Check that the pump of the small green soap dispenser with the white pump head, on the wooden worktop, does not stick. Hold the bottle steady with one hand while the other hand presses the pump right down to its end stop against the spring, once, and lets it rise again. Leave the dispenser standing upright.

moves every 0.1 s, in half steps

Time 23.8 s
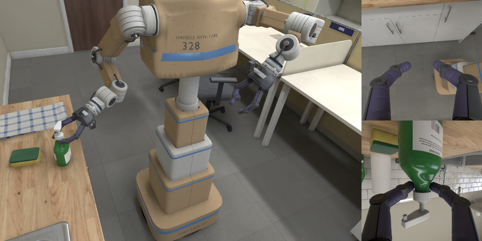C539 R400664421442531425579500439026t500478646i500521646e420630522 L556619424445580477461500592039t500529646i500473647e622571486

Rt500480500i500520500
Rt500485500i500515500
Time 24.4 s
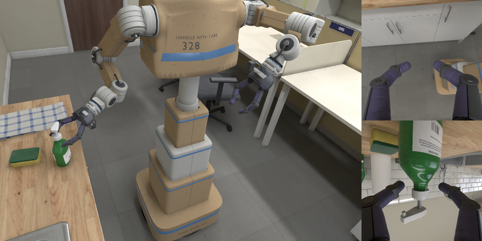C539 R401664421442531425579500439060t500461646i500538646e421630522 L556619424445580477461500592040t500529646i500473647e622571486

R523496531
R534494543
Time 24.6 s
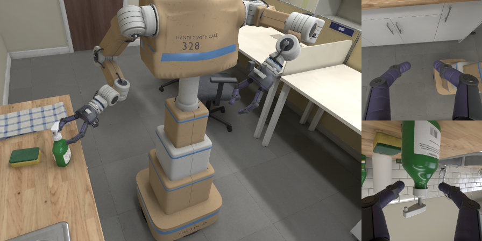C539 R403664425442531425579500439060t500461646i500538646e422630525 L556619424445580477461500592040t500529646i500473647e622571486

R539492550
R545484558
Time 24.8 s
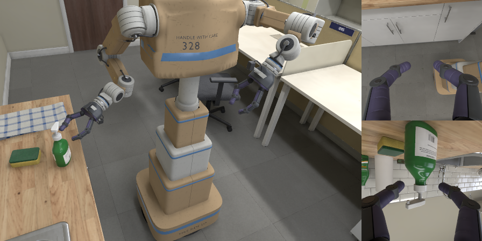C539 R407664429442531425579500439060t500461646i500538646e426629529 L556619424445580477461500592040t500529646i500473647e622571486

R548474563
R545466562
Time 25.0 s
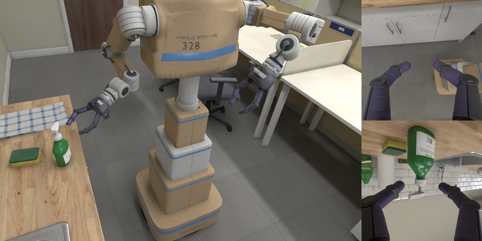C539 R413660437442532425579500439060t500461646i500538646e430627534 L556619424445580477461500592040t500529646i500473647e622571486

R543464557
R534472543
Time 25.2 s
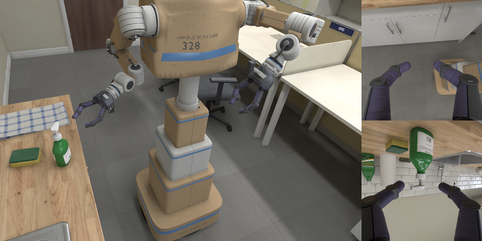C539 R417657442442532425579500439060t500461646i500538646e434624540 L556619424445580477461500592040t500529646i500473647e622571486

R523480531
R511488517
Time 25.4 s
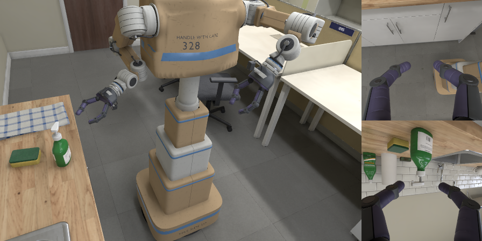C539 R419656445442531425579501439060t500461646i500538646e437622543 L556619424445580477461500592040t500529646i500473647e622571486

R504494507
hold
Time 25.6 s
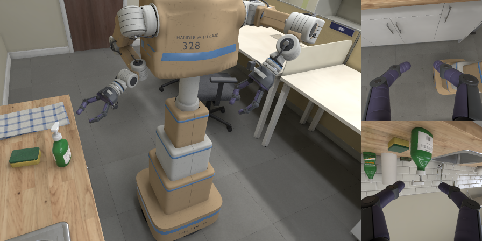C539 R419655445442531425579501439060t500461646i500538646e437622544 L556619424445580477461500592040t500529646i500473647e622571486

hold
hold
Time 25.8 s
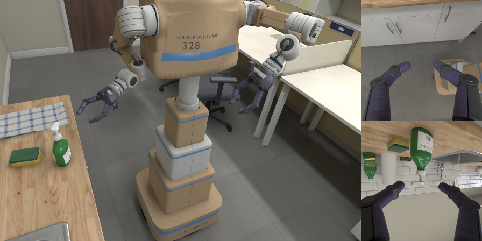C539 R419655445442531425579500439060t500461646i500538646e437622544 L556619424445580477461500592040t500529646i500473647e622571486

hold
hold
